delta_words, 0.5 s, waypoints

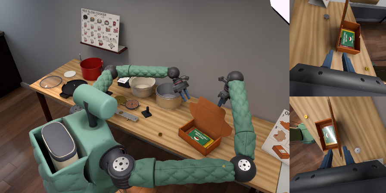R 452 960 1145, -15 98 14, 77 3 64, 33. L 276 1080 1348, 45 72 -53, -77 0 -64, 29. Base. Camera 1289, -1 62 79, 100 2 0

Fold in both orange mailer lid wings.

R right 1 down 3 away 1 tipnear 1 tipleft 1 L right 7 down 11 near 10 tipaway 0 open 3 B500500500
